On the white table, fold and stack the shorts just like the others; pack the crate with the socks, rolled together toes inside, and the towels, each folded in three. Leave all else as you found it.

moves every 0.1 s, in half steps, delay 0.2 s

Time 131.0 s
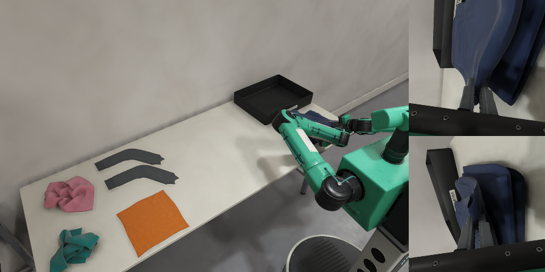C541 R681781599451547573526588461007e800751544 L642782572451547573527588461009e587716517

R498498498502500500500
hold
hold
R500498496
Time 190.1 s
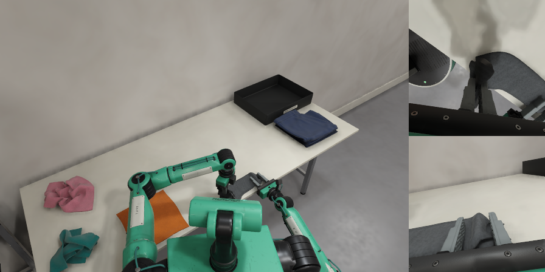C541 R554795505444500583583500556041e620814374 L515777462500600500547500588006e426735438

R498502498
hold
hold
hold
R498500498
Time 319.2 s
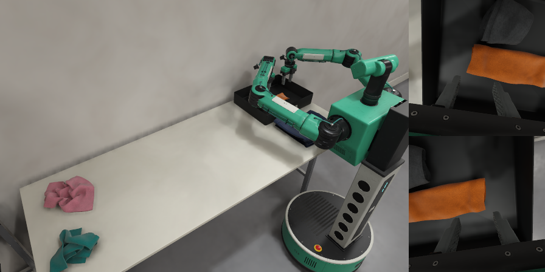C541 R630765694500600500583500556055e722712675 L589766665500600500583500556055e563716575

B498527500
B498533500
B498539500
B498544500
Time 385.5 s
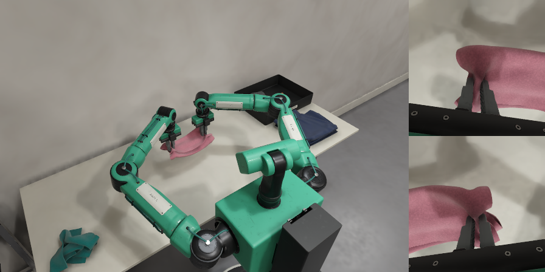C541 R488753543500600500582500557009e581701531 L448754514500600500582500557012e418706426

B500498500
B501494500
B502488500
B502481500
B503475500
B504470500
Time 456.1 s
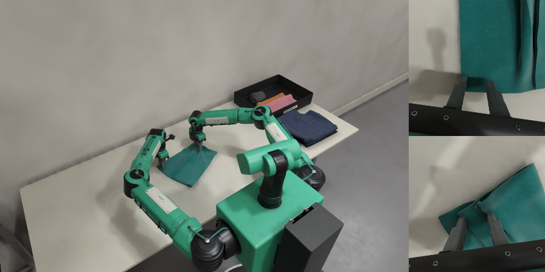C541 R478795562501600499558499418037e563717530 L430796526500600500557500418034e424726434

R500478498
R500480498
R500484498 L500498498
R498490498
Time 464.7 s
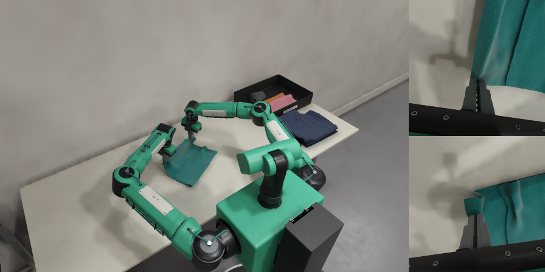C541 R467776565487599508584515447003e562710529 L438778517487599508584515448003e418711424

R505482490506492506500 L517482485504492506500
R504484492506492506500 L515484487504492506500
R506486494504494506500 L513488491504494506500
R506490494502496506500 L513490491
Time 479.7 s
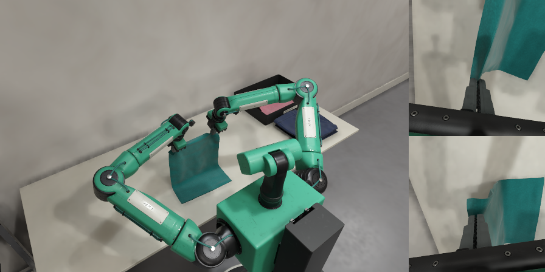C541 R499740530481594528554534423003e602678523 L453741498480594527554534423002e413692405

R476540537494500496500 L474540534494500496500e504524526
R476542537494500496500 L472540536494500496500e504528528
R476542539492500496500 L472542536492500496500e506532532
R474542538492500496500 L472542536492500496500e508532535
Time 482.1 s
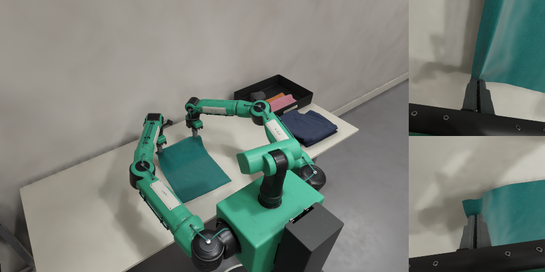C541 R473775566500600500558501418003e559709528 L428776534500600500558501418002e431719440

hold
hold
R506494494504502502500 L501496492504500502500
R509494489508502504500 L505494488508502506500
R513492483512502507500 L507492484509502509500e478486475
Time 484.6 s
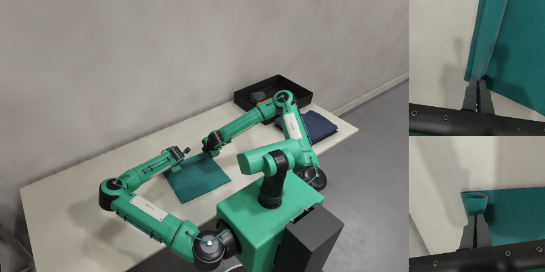C541 R491787539471584546544554428003e587698532 L443788510472585546544553428002e408715410

R511518487510500507500 L509518485510498507500
R511518487510500505500 L507518486510500507500
R509516489510500505500 L505514488508500506500
L503510492
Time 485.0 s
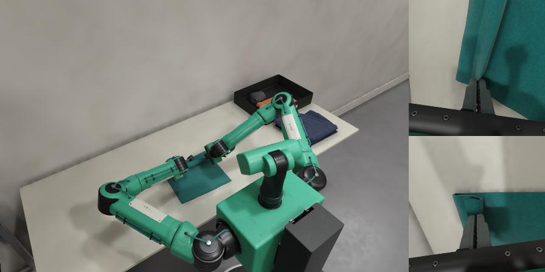C541 R492791536468579552542561432003e587701533 L444792507468580552542561432002e408718410

L500502496502500502500
L500498498
hold
R502498498
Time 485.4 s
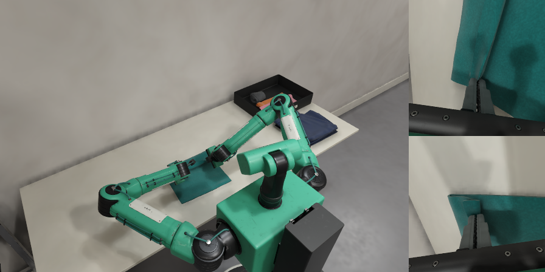C541 R493793535466577555540564435003e586703533 L445795505466577555540564435002e407720409

R504496494
R509496491 L500496498
R509496491
R506496492500500500510 L500496498500500500510
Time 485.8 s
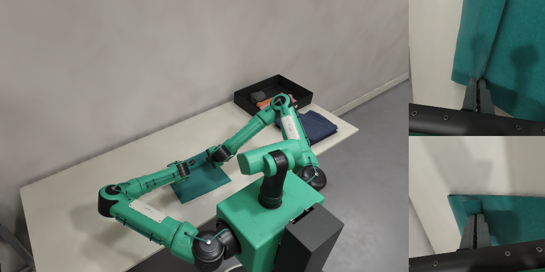C541 R493793534466577555540564435003e587703533 L445795505467577555540564435002e407721409

R504496496500500500508 L498496498500500500508
hold
R500498498
R500498498500500500506 L502498500500500500506
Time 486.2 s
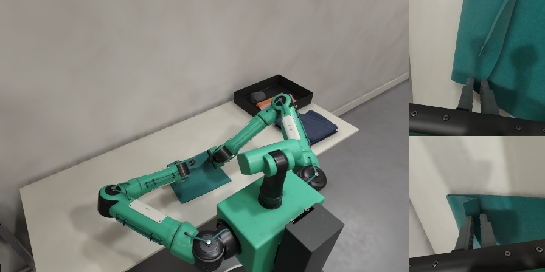C541 R495793533466577554540564435011e587703533 L445795505467577555540564435010e407720409

hold
hold
hold
hold
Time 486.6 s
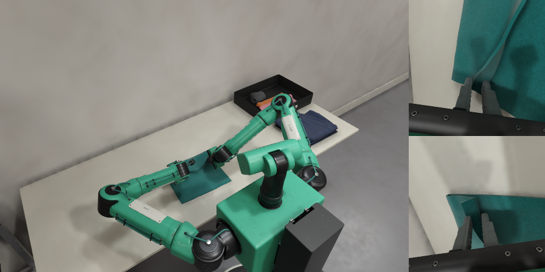C541 R494793533466577554540564435017e587703533 L445795505467577555540564434016e407720409

R502498496496498496500 L502498494496496496500
R507500490490496493504e506502502 L507500490490494493504e508488506
R509500487487496491500e512502503 L509500487487494491500
R513500485487496491500e510498501 L513500483487496491500
R513500483487494491500 L513500481487494491500
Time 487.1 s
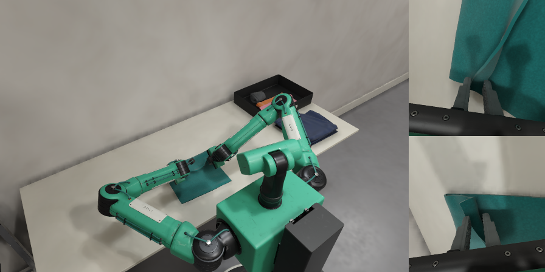C541 R495793531468581549544559432021e589703533 L446795504468581549545559432020e408718410

R513500479487494491500 L513498481487494491500
R513500479487496491500 L513498483487496491500
R513500481487498491503 L513500483487500491503
R513500483487500491500 L513500483487500489500
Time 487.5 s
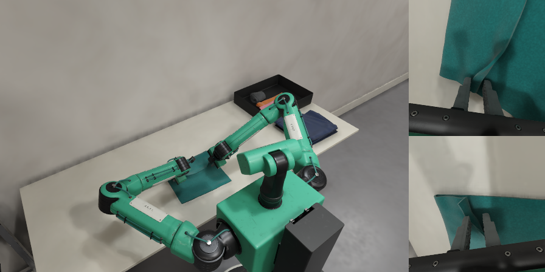C541 R498794528472587540550549429021e591702533 L449795500472587540550549429020e408717410

R511498483487500491500 L513500481487500489500
R513498479487500489500 L513500479487500491500
R515498477487500489500 L515500479487500491500
R515500477487500491500 L515500477487500491500
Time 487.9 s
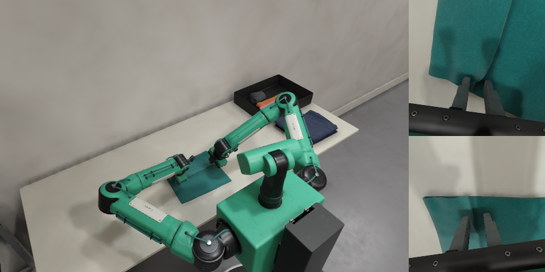C541 R500794524478593531553538424024e591701533 L451795497478593531553538424023e408717410

R515500477487500491503e502496500 L517500477487500491503
R511500485490500493500e494494498 L513498483490500493500
Re496498500
hold
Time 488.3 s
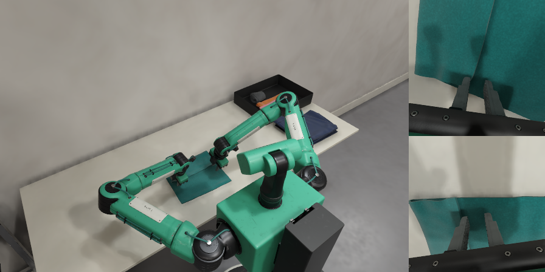C541 R503794520484596523555528422027e592700533 L454795493484596523555528421026e408717410

hold
R502498498
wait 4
R502498494 L502498494 B502500500
R505498490 L505498490 B504500499
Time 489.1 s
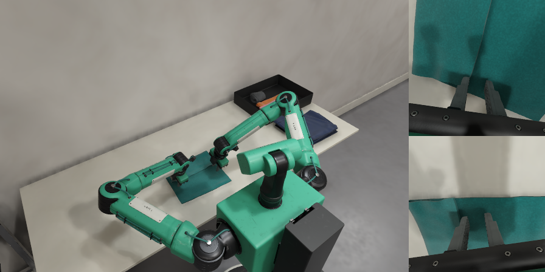C541 R503794520484596522555527421027e592700533 L454795493484596522555527421026e408717410

R507498486 L507500486 B507499499
R509500483 L509500483 B509499500
R511498479 L511498479e498492494 B511499500
R512498477 L512498477 B512499499
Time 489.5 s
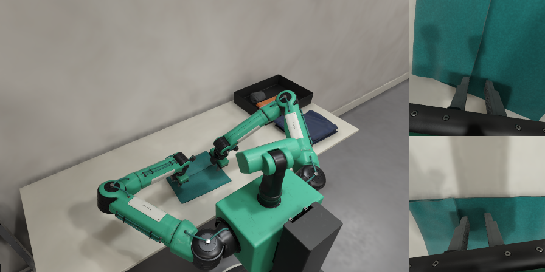C541 R504794520484596523555528421027e591700534 L454795492484596523555527421026e407717411

R514498473 L514498473 B514499499
R516498473 L516498471 B515498499
R516498471 L516500471 B516498499
R516498471e494494498 L516500471 B516498499
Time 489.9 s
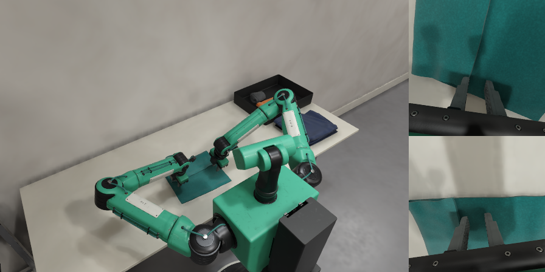C541 R504794520484596523555527421027e589699539 L454795492484596523555527421026e403716415

R516498469 L516498469 B516499499
R514498469 L514498469 B516499499
R514498471 L516498471 B516499500
R514498473 L514498473500498500500 B515499500
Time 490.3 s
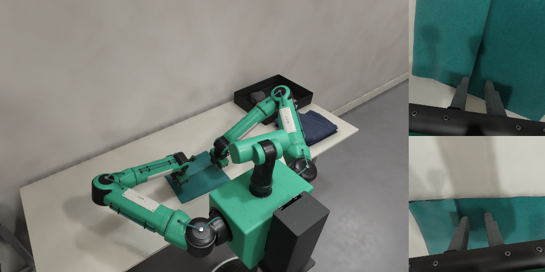C541 R504794520484596523555528421027e586698545 L454795492484596523555528421026e398715419

R513498477500498500500 L513498477 B513499499
R511498479 L513498479 B511499499
R509498481 L511498481 B509499499
R507498484 L509498485 B508499500
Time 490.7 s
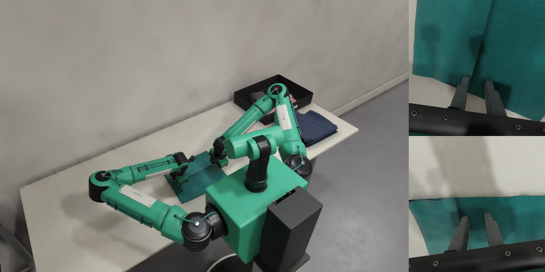C541 R503794520484596523555527421027e583698549 L454795493484596523555528421026e396716422

R507498488 L505500488 B506499500
hold
hold
L502496496
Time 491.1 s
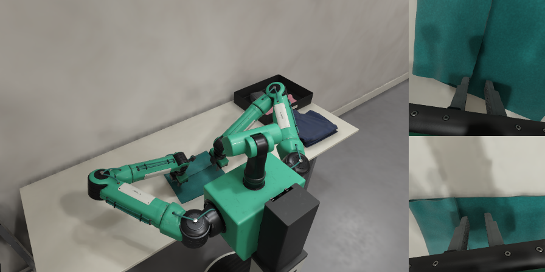C541 R503794520484596523555527421027e582698552 L454796493484596522555527421026e394716425

hold
hold
hold
hold
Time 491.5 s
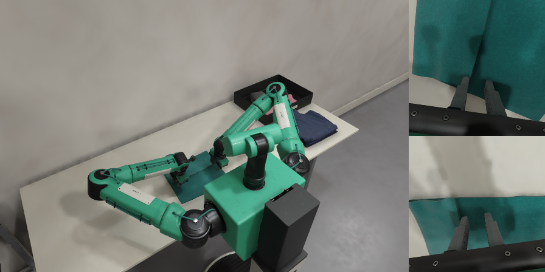C541 R503794520484596523555528421027e582698552 L454795492484596522555527421026e394716425

hold
R511496481494502498500 L514496475494502498500
R522494463488504493503 L525494453490504493503
R529492458487504491500 L527494448489504491500
R527494460487504491503 L525496451487504491500
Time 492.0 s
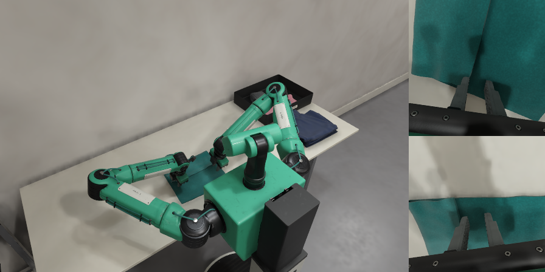C541 R505794518486597520555525420027e582698552 L456795489486597520555524420029e393716423

R524496463487504491500 L525498455485504491500
R522498467487504491500e500500500 L522498461487504491504
R520498471488502493500e502500500 L518498467488502493500
R520500473492502494500e500504502 L516500471490502493500
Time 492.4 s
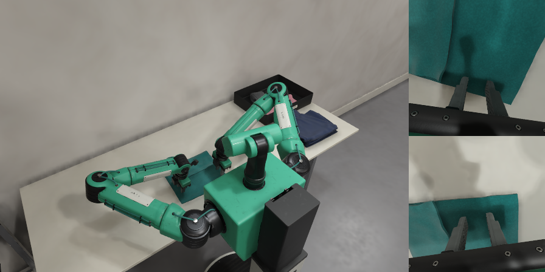C541 R510793510492599511554513417032e583698552 L461795480492599511554513417033e392716421

R519502477492502494500e502504502 L516502473492502494500
R517502481492502494504 L514504475492502494500
R517502483492502496500 L511504481492502496500
R515504485492500496500 L511504485492502496503
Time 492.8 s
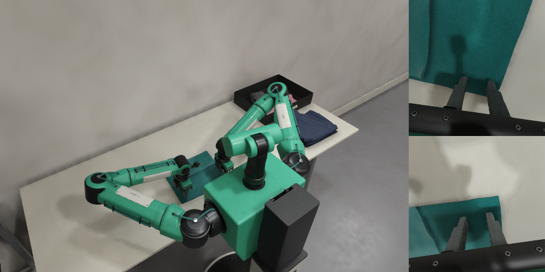C541 R513793506497600505553506415032e583698552 L464795475497600505553506416033e392717421

R511504491 L507502490e504498504
L502500496498500498500
hold
hold
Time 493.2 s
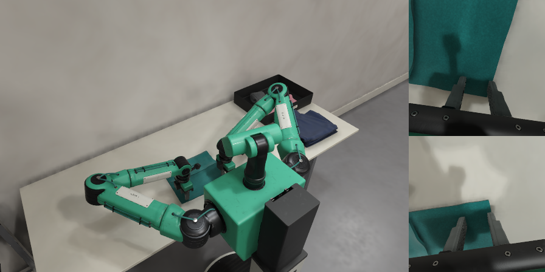C541 R516794503500600500553500415036e584700552 L465796471500600500552500415036e392717421

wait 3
R500502498 L502502496
R500506498 L500508494
R500508496 L500510494
R500510496 L500508494
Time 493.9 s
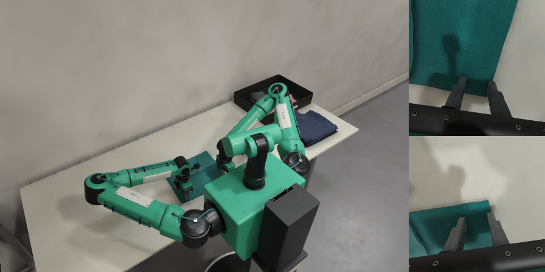C541 R516795503500600500553500415036e584700552 L465796471500600500552500415036e392717420

R500510496 L500508494
R500508498 L500508496
R500508498 L500508496
R500508496 L500508496
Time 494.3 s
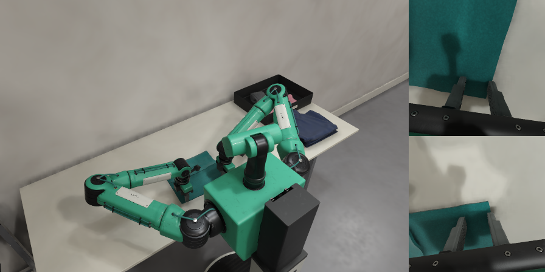C541 R516797503500600500553500415036e583701553 L465798470500600500552500415036e391718420

L500506496500500500497
R500500498
hold
hold
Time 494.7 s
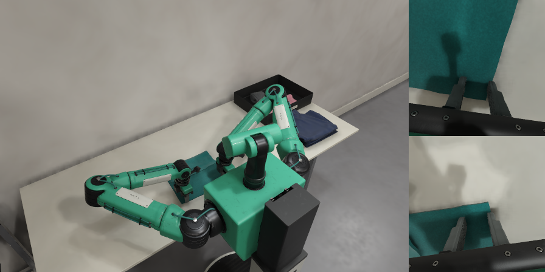C541 R516798502500600500553500415036e582702553 L465800470500600500552500415034e391719420

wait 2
R500502498 L500502496500500500503
R500502498500502500493 L500504496500500500497
R500502500 L500504498
R500500502500500500497 L500504502498500502494
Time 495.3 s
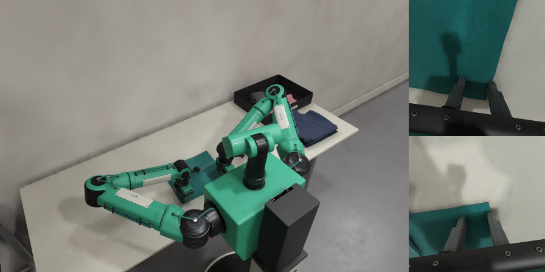C541 R516799502500600500553500415034e582703553 L465800470500600501552500415036e391719420

R498500504 L498504502
R498500504500500500495 L498504504500500500496
R498500504 L498504504
R498500502500500500496 L498504504500500500496
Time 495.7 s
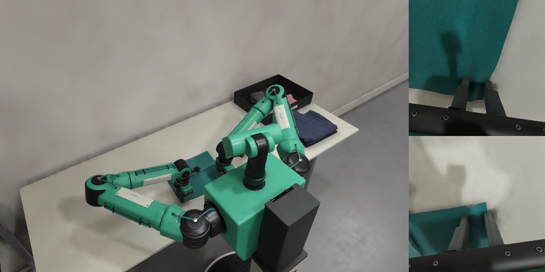C541 R515799503500600500552500415021e582703553 L465800471500600500552500415021e391719420

R498500504 L498504504
R500500504500500500495 L498504502500500500495
R500500504 L498504502
R498500502500500500497 L498504502500500500497
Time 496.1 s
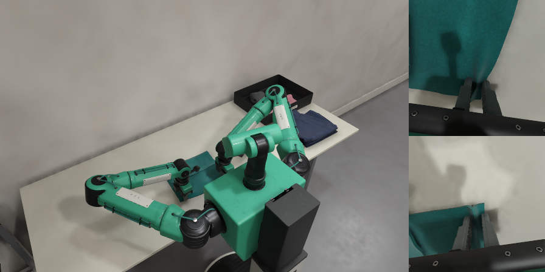C541 R515799504500600500552500415012e582703553 L464800471500600500552500415012e391719420

R498500502 L496504504
R498500502500500500497 L498504504500500500497
R498500504 L498504504
R498500504 L498504502
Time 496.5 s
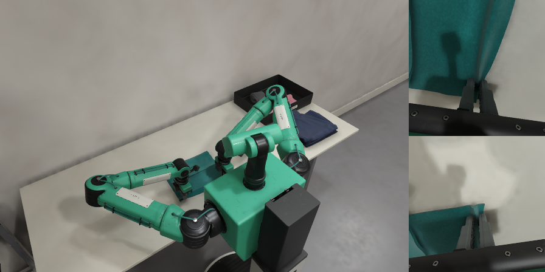C541 R514799505500600500552500415005e582703553 L464800472500600500552500415005e391720420

R498500504 L498504504
R498500504 L498504504
R498500502500500500490 L498504502
R500500500
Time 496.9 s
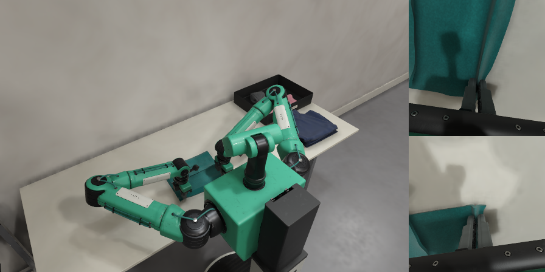C541 R514799505500600500552500415005e582703553 L463800473500600500552500415005e391720420

hold
hold
R500488502498500498500 L498490502496500498500
R498474504494500496500e506486496 L498478504494500496500
R496468506492500496500e510484497 L496470508492500496500
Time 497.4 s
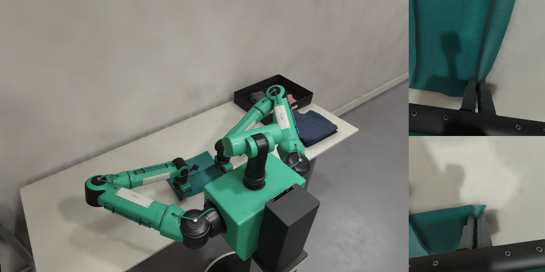C541 R514798506501600499552499415004e583703553 L463799473501600499552499415005e391719420

R495468510492500496500 L496468508492500496500
R493470514492500496500 L493468512492500496500
R491470513492500494500 L491468513492500496500
R489470517488500493500 L491468517488500493500
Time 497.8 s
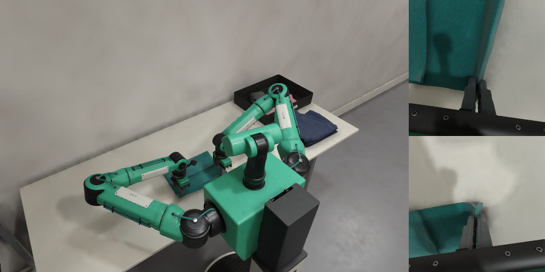C541 R512792508504600493552492415004e585700553 L462793476504600494552492415005e391717420

R489470521487500491500 L489468519487500491500
R486468527487500491500 L486468525487500491500
R482468529487500491500 L482468529487500491500e509490517
R478470533485500491500 L480468531487500491500
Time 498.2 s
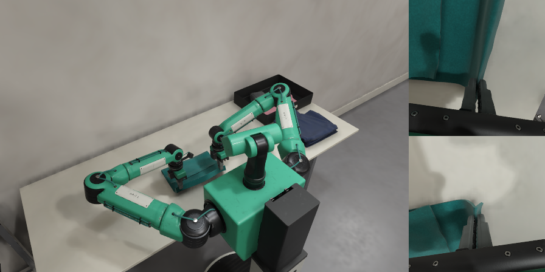C541 R510786512509599486552483416004e586700553 L459787479509599486551483416005e392715421

R478474537485500491500 L478472533485500491500
R478480537487500491500 L478480535484500493500
R478486537487500491500e474508502 L478486535486500493500
R480494535487500491500 L480494533487500491500
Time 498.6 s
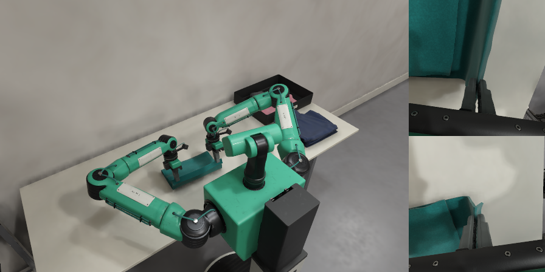C541 R505780519515596475550471418004e585702553 L455781486515596476550471418005e394714424

R480502533487500491500 L480500531487500491500
R480508535487500491500 L480508533487500491500
R480512537485500491500 L478512535486500493500
R480516535485500491500 L478516533484500493500
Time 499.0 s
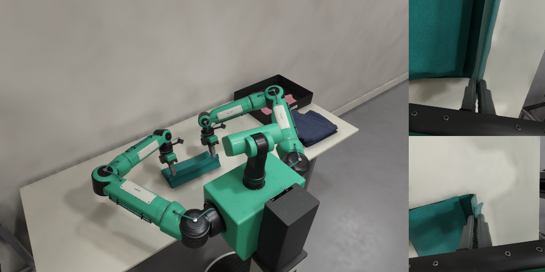C541 R500780528521591465548459422004e578705554 L450781495522591465547459422005e397717432

R480518533487500489500 L480518531485500491500e523520542
R482518531487500491500 L482518529487500491500
R482518529487500491500 L482516527488500493500
R484518525488500493500 L485518523488500493500
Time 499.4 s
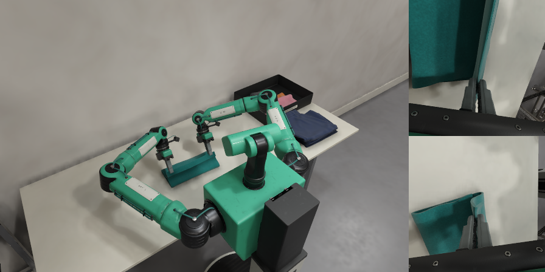C541 R495784536527585455545448427004e571712554 L445785502528585455544447427005e401721440

R487520523492500494500 L487518521490500495500
R489520521492500494500e462520494 L487520519492500496500
R489522519492500494500e460526493 L489522517492500496500
R489524517492500496500e464530494 L489524515492500496500
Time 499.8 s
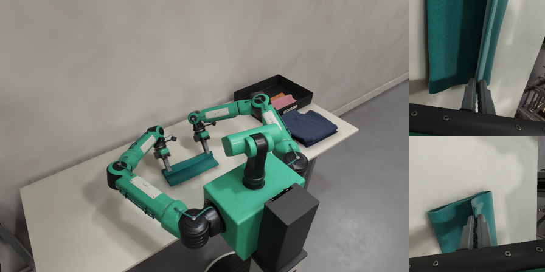C541 R492788541531580449542440432004e564717553 L442789508531580449542440431005e405726446

R493524516492500496500 L491524513492500497500
R497514508 L496512508
hold
L500498496500500500500
